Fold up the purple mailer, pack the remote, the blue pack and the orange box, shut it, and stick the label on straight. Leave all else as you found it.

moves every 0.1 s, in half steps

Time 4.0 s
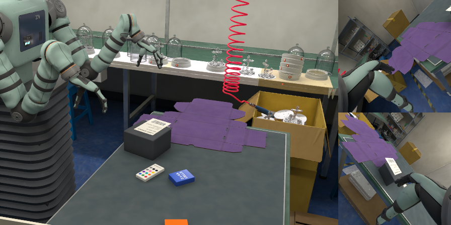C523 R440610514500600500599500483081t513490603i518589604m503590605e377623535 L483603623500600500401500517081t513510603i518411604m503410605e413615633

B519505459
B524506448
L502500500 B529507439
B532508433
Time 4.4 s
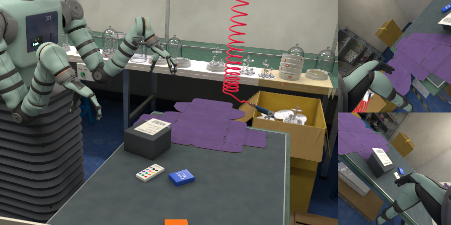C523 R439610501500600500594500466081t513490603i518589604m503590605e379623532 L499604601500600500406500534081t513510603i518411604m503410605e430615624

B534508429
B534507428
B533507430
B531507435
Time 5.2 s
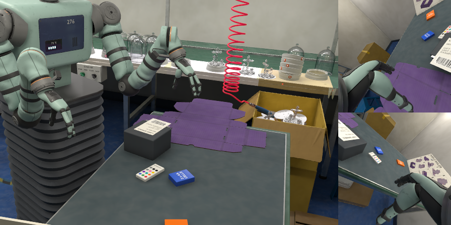C523 R428611475500600500576500436081t513490603i518589604m503590605e383623525 L520604547500600500424500564081t513510603i518411604m503410605e463615591

B505501490
hold
hold
hold
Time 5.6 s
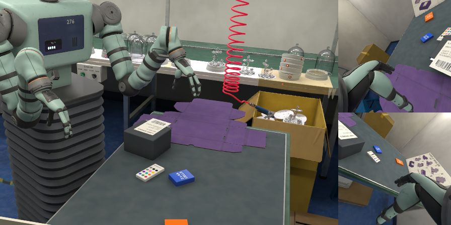C523 R427610474500600500576500435081t513490603i518589604m503590605e383623524 L519603546500600500424500565081t513510603i518411604m503410605e465615589

hold
hold
hold
hold
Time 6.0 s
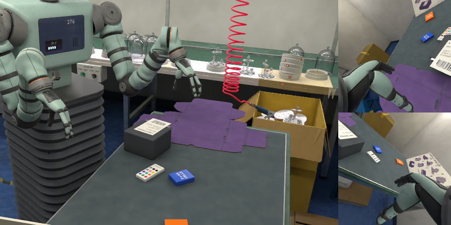C523 R427611474500600500576500435081t513490603i518589604m503590605e383623524 L519604546500600500424500565081t513510603i518411604m503410605e465615589

hold
R519510507511498490500t500505501i500495501m500495500e484504486 L490514497487498508500t500495501i500505501m500505500e497512525
R542522514524498481500t500510501i500490501m500489500e464508471 L481532495476494517500t500490501i500510501m500511500e495524549
R551526517527498478500t500511501i500488501m500488500e455508464 L479538493472494520500t500489501i500512501m500512500e492526558
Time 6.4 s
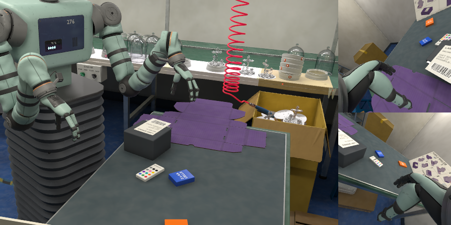C523 R434614476508599511577501436072t513497605i518581606m503582605e379624521 L517608544492599489422501563072t513503605i518419606m503418605e464617595

R551528517529496478500t500512500i500489500m500488500e453506464 L479538493471494520500t500488500i500512500m500512500e486526560
R549528515529496476500t500511500i500489500m500488500e455504466 L479538493471494520500t500489500i500511500m500512500e482524561
R549528515529498476500t500503500i500499500m500499500e460502471 L477538493471494520500t500497500i500501500m500501500e480522559
R549528517529498476500t501516499i500490499m500494499e464500475 L477540493471494520500t501484499i500509499m500506499e476520558
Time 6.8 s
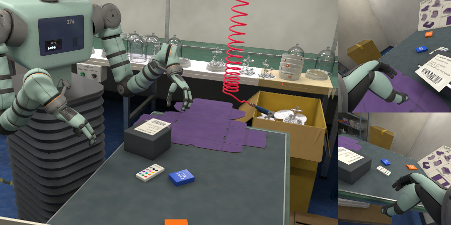C523 R446621481523592533579502438053t513507605i518572606m503572605e370625514 L511617541478592466419503559053t513493605i518428606m504428605e460623608

R551528517527496476500t500504500i500497500m500496500e470498476 L479540493471494520500t500496500i500503500m500504500e471516552
R551528517527498478500t500512498i500492499m500494499e475496479 L479538491471494520500t500488499i500508500m500506500e470512549
R551530515529498478500t499497500i500501500m500498500e481496480 L476538489471494520500t499503500i500499500m500501500e468510545
R549530515529498476500e485496482 L476538489471494520500e469510541
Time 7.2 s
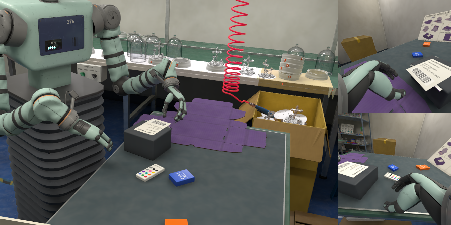C523 R458627485536578552580503441039t513515604i518566605m503567605e365624509 L506626538467578446416502554039t513485604i518434605m504433605e454626619

R549530517527498476500e492496485 L478538487471494520500e470508534
R551530517527498476500e505498491 L477536481469494521500e474506528
R551530517527498476500e513496494 L479532479471494520500e479504523
R551528517527498478500e519496493 L479528477472494518500e484502518
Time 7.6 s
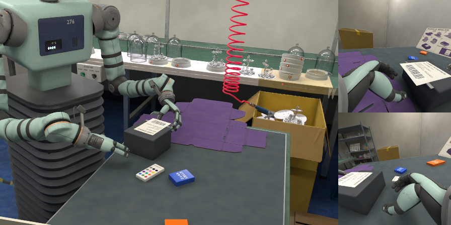C523 R469634489546558567582501443043t512511604i518567605m503567605e365624506 L501634533459558429414501550044t512489604i518432605m504432605e448627625

R545526516526498480500e519494491 L480522474474494516500e492500513
R528516510516500488500e513496494 L488512484483496510500e501498510
R510504503507500493500 L495504495493498505500e507498509
R503500504502500498500
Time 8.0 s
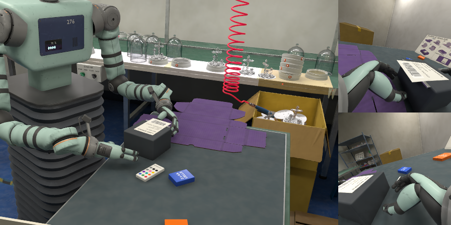C523 R475637491550547573583500444043t512511604i518567605m503567605e368623505 L499637530458547423412500548044t512489604i518432605m504432605e447627628

hold
L498496500
hold
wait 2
R498494500 L498494502
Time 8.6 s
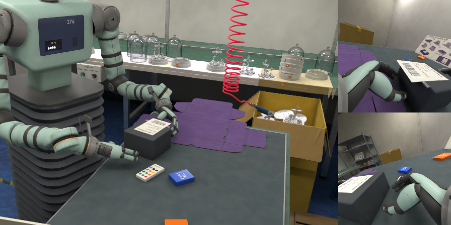C523 R475637491550547573582501443043t512511604i518567605m503567605e368623505 L499637530458547423412500548044t512489604i518432605m504432605e447627628

R496494503
hold
L498496502
hold
hold
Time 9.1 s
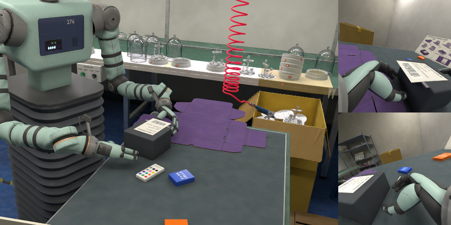C523 R475636491550547573582501443043t512511604i518567605m503567605e368623505 L499636530458547423412500548044t512489604i518432605m504432605e447627628

R517498518e505496489 L492500485e510498497
R531500534500500498500e513494492 L486502472e516498496
R522500527 L487500478e516498498
R510498515 L492498487e512498500
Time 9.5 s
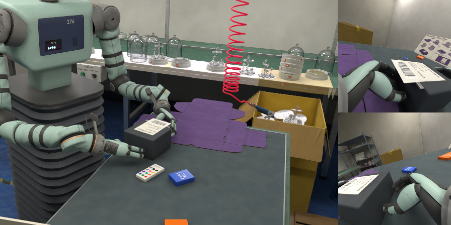C523 R479637496550547573582500443043t512511604i518567605m503567605e370622504 L497637526458547423412500548044t512489604i518432605m504432605e450627628

R506496511 L493496491e510498501
R503498510t501500500e501496492 L491498491t501500500e508498501
L491498491e504500497
R501498510t503499500 Li501501500
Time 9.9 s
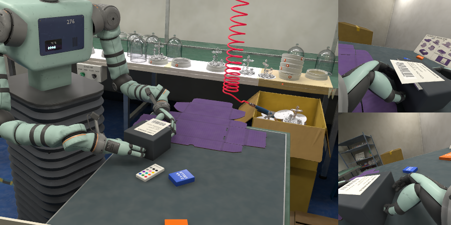C523 R480637497550547573582500443043t511512604i517568605m503567605e370622503 L497637525458547423412500548044t511488604i517431605m504432605e452626629

R503494510 L491494491t503501500
R503488510t504499500 L491486491
R501482510t505499501 L491482493t504501501i502502501
R501476510t506499501i502499500 L491476493t506501501
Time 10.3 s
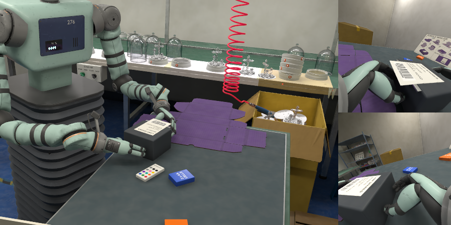C523 R480636497550547573582500443044t509511604i515568605m503567605e369622503 L497636525458548423412500548044t509489604i516432605m504432605e452626629

R501474510t507499501 L491474495t507500501
R501476510t508499501 L491476495t509500501i503502500
R501482510t509500501i503499501 L491482495t510500501
hold
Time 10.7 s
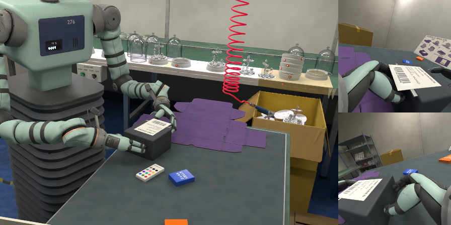C523 R480633496550548572582500443044t509510605i516567605m503567605e369622502 L497633525458548423412500548045t508489605i516432605m504432605e452626629

Rt510500500i503499501 Lt511500500i504502500
Rt510501500i504500500 Lt512499500
Rt511501500i504500500 Li504501500
Rt511501500i504500500 Lt511498500
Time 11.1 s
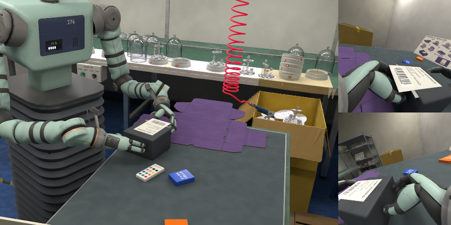C523 R480633496550548572582500443044t510510604i517567605m503567605e369621502 L497633525458548423412500548046t511491605i517434605m504432605e452626629

R501492510t512502500 L491492493t511497500i503500500
R499498504 L494500499t507498500i502500500
R498506500 L498508502t503494500i500502500m500502500
R498518502 L498520500t501489499i499506500m500504500
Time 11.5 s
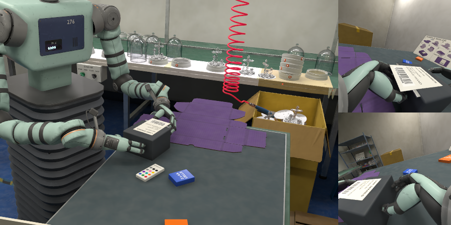C523 R479634496550547573583500444044t514510605i520567605m503567605e369621502 L497633525458547423412501548045t515491605i519434605m504432605e452626630

R503526504t508503499i499501500 L498528498t498498500i498498500m500500501
R505520509t503502500i498501500 L495520495m500499500
R510510513t501502500 L495510491t497504500m500498500
R510506517t497501501 L492504489t498505500
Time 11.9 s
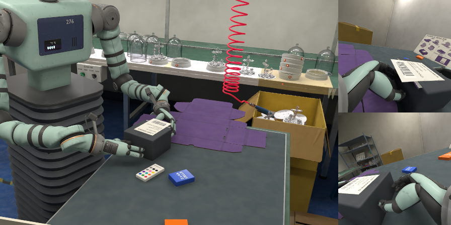C523 R479637495550546574583500444044t525511604i519568605m503567605e369621502 L497637525457547423412500548040t513485604i517433605m504433605e453626630

R511504521t495502501i499500500 L490502487t499505501
R513504522t494501502 L488504486t499506501
R515504524t492501502 L488504484
R515502524t492501502 L488500484t501507501i501500500
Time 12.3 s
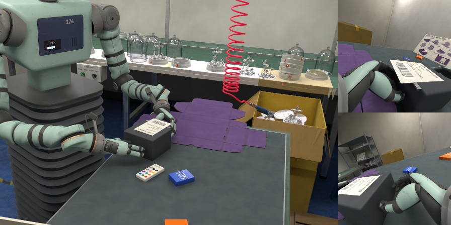C523 R479636496549545574583500445044t521511604i518568605m503567605e370621501 L497636525457547423413500549041t511485603i517432605m504432605e453626629

R513500524t490501501 L488494484t502508502
R513498522t490501500 L488490486498498500500t503509502i502500501
R511496523t491502500 L488486486e495502491
R509494521t492502500 L486484486t507510501e497500492
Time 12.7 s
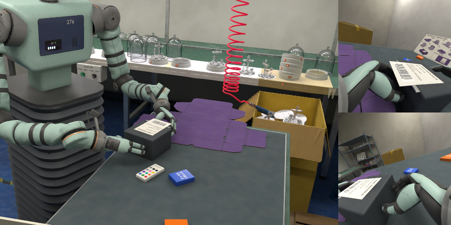C523 R480634496548546574583501445044t513510605i516567605m503567605e370621501 L497635524457548423412499548041t507486604i515434605m504432605e453626629

R507492521 L486480488t508510501
Rt499501500 L486480488t510510501
Rt502500500i504500500 Lt512508500i505497501
Rt503498500 Lt514507500
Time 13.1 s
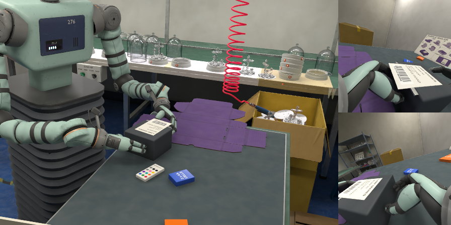C523 R480633497550547573582501443041t508514604i515569605m503567605e370621502 L498634525459548423412500547045t506490605i514433605m503432605e453626629

Rt504497500 Lt515506500i506499500
R504494514t505496501i505498501 Lt516506500
R501494506t506496501i505497501 L488494488t517506500i506500500
R497492496499496496500t507495501 L490496489t517506500i506500501
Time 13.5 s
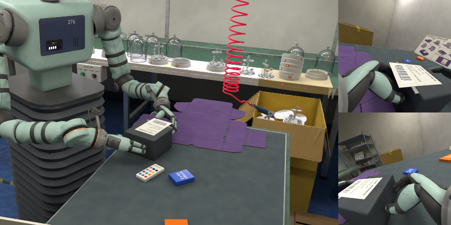C523 R480633496550548573582501443042t509514604i516569605m503567605e369621502 L498634524458548423412500547046t509491604i516432605m504432605e453626630

R492486487i504497500 L490496489t516505500i507500501
R485478478498498498500t506496500i504497500 L488496488t515503499
R483474476486496502500i502499500 L488496486t512501499
R485472480475490506500t499500500i499501500 L487498482
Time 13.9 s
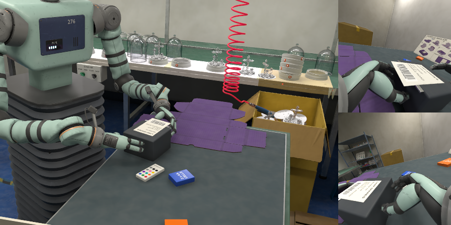C523 R478630493548551571584498445045t515509605i520566605m503567605e368619497 L497635524458547422412500548048t518494604i521433606m504432605e453626629

R488472484469488506500t498502500i497502500e504484471 L485496482t506499500i502498500
R490474485467488507500t497502500 L485496482t505497500
R488474486467488507500 L485496482t504496501i501498500
R486474484467488507500t499501500 L485496480t503496501e503500492
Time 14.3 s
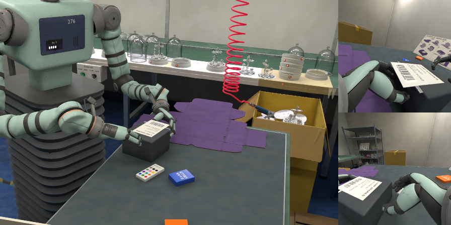C523 R476625489539570560589490455044t513510605i518568605m503567605e369615490 L496635522458547422412500548049t518494604i521433606m504432605e453626628

R483476482467490507500 L483496478t501495501i500498500e507500495
R481478482467490509500 L483496478t501494500i500498500e505500491
R481480482467488509500 L483498476t500494500i499498500e496502486
R481482480469488506500 L483498476t500494500e492504483
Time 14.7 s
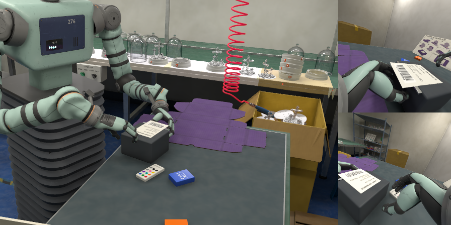C523 R473621486530586542593485466044t513511605i518568605m503567605e369611484 L495635521457547423412500548048t516492605i519432605m504432605e455625628

R479486481469488506500 L483500476t500493500i499499500e487504482
R479484483467488509500 L482502474t500493500e487504482
R479486483467488509500
R479488481469488506500 Lt500493500i501501500
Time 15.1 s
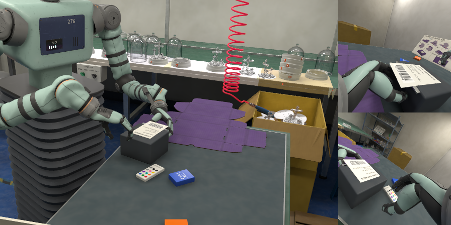C523 R469618482521596520596483479044t513511605i518568605m503567605e368607479 L494634519457546423413500549047t515490604i517430605m504432605e455625627

R479486481469490506500
R479488483467490509500 Li500502500
R480488485467488509500 Lt499493500i500503500
R477488483467488507500 Li500504500
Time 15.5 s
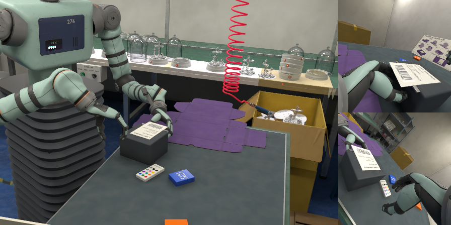C523 R464616477515599497598485491044t513511605i518568605m503567605e366603474 L494634518457546423413500549046t515490605i518430605m504432605e455625626

R478488485469488506500 Lt498493500
R480488485469488508500 Li500504501
R480488487467490509500 Lt499497500i500505501
R478488487467490507500 Lt500499500i500505500
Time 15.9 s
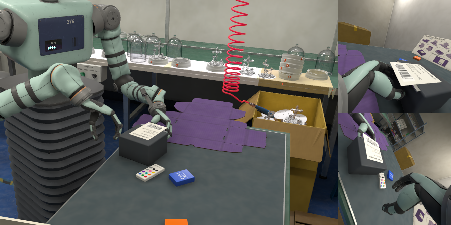C523 R460614473511596473599489503044t513511605i518568605m503567605e364599471 L493635517458547422412500548039t513484605i518431606m504432605e454626625

R478488487467488507500 Lt500504500
R480490487467488509500 Lt500505500
R480490487469490508500 L496496501500500500500
R483492490473492506500 Lt500503500
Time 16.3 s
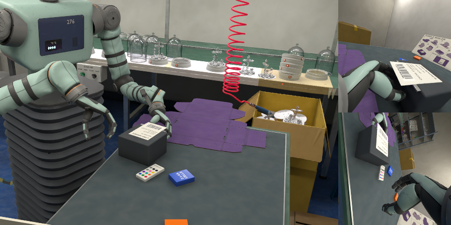C523 R456612469509587451599497514044t513511605i518568605m503567605e362596469 L493635517458547422412500548042t512487605i518434605m504432605e453626625

R487492494482494504500
R494494497492498503500 L498496500i500501500
Re503506504
Li499500500
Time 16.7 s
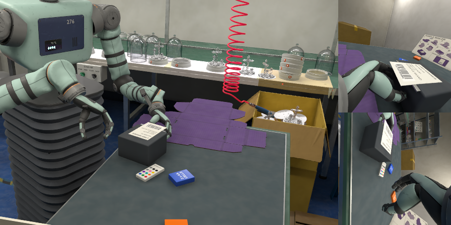C523 R454611467509582444599500516044t513511605i518568605m503567605e361596469 L493635517458547422412500548043t512489605i518435605m504432605e453626625

Li500499500
hold
Li500498500
L498498498i500498500
L495498493500502500500
L493498491e509498495
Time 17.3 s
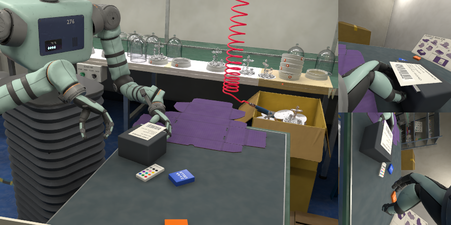C523 R454611468509582444599500516044t513511605i518568605m503567605e361596469 L493635517458547422412500548044t512489605i517434605m504432605e454626625

L492500489t501500500e514496496
L490500485500502500500i501498500e514496496
L490500483t502500500e513498494
L488500484
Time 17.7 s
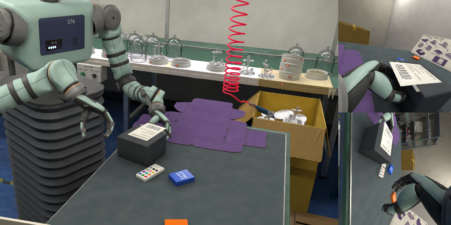C523 R455611468509582444599501516044t513511605i518568605m503567605e361596469 L493635515457547423413500549044t512489604i517434605m504432605e457625625

L487500482500502500500
L485500480t502500500i501498501
L485500480500502500500i502497501
L483502478t503499500
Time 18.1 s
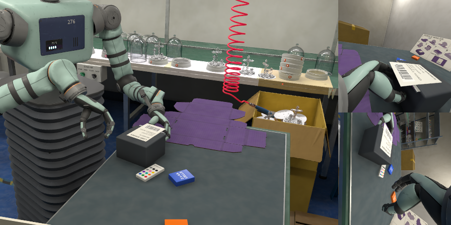C523 R455611468509582444599501516044t513511605i518568605m503567605e361596469 L492635514456546423413500549044t512489604i517434605m504432605e457625624

R495500497 L483502476
L482502474502504500500i502496501
L480502474
L480502472
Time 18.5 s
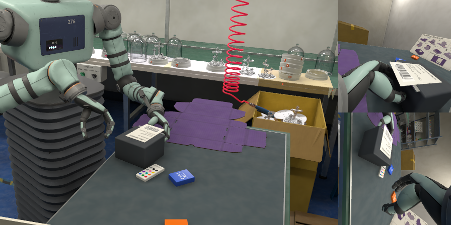C523 R455611468509582444599501516044t513511605i518568605m503567605e361597469 L491635513456547423413500550044t512489604i517433605m504432605e457625622

L478502473500504500500t504499501i503496501
L478502471i503495501
L478502471e508496487
L477502469e511496488
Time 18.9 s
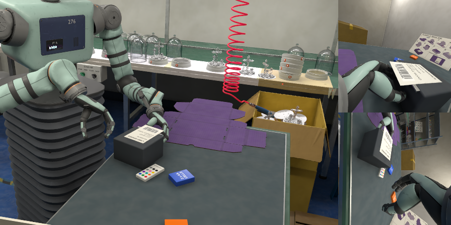C523 R455611468509582444599501516044t513511605i518568605m503567605e361596469 L490635511455547424414500551043t512488604i517433605m504432605e458625622

L476504469e506498487
L476504469t505500501e500500484
L476504469e493502481
L475504467500502500500e491502479
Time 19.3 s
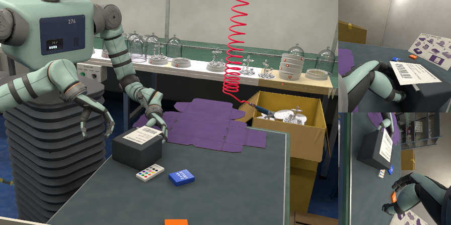C523 R455611468509582444599501516044t513511605i518568605m503567605e360596469 L489635509455547424414500551043t512488605i518432606m504432605e460624621

L475504467t505501500
L473504467t505502500
L473504467e498500484
L473504467e504498485
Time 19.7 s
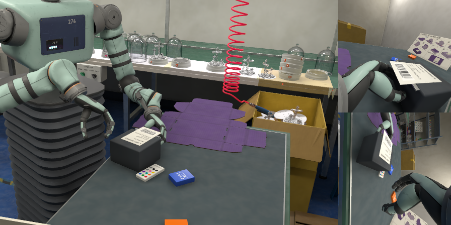C523 R455611468509582444599501516044t513511605i518568605m503567605e360596469 L488635507455546424414500551043t512488604i518432606m504432605e460624620

L474504469e502498484
L474504469t506503501e497500480
L473504467e491502479
L473504467i502498500e489504477
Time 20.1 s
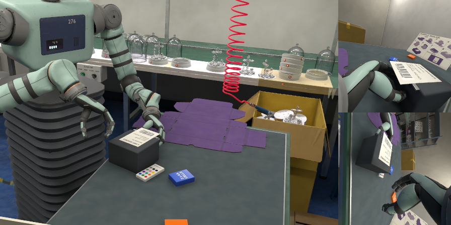C523 R455611468509582444599501516044t513511605i518568605m503567605e360596469 L487635505454546424414500551043t512487604i518432606m504432605e461624618

L473504467t506504501e489502477
L474504469
L474504469
L474502469t506504500e501500482
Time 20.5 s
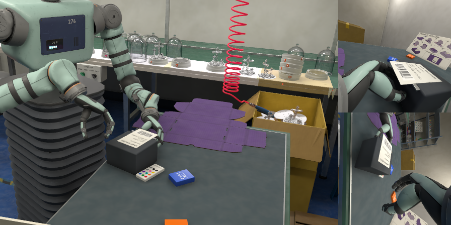C523 R455611468509582444599501516044t513511605i518568605m503567605e360596469 L486635503454546424414500551043t512488605i518432605m504432605e461624617

L472502470i501498501e506498483
L474502469t506505500e502498484
L474502469i501499501e500498482
L472504470e501498482
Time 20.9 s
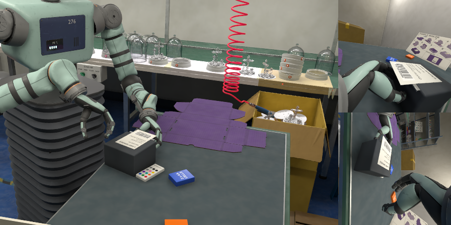C523 R455611468509582444599501516044t513511605i518568605m503567605e360596469 L485635501455546424414500551044t512489604i518432605m504432605e463623616

L472504470t507504501
L472504470
L472504470
L472504470t507505501e499498480
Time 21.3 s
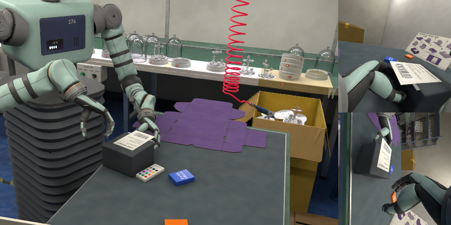C523 R455611468509582444599501516044t513511605i518568605m503567605e360596469 L483635499455546424414500551044t512488604i518432605m504432605e462623615

L472504470e503496481
L472504470e501496480
L472504470t507505500e497498480
L472504470e493500479
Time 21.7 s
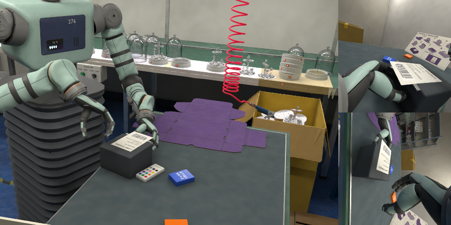C523 R455611468509582444599501516044t513511605i518568605m503567605e360596469 L482635498455546424414500551044t512489605i518433605m504432605e464622614

L471502468e491502477
L471502468502502500500e491502477
L470504470e489500477
L472504470e489500477
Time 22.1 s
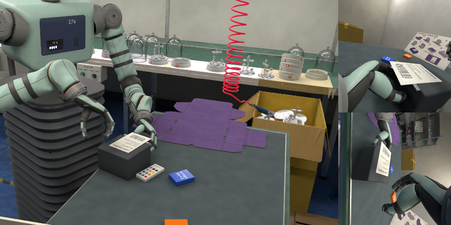C523 R455611468509582444599501516044t513511605i518568605m503567605e360596469 L481635496456547423414501550044t512489604i518433605m504432605e462623612

L472502470500502502500e487500478
L472502470e489500477
L472502470e489500477
L472502470502500500500e489500479
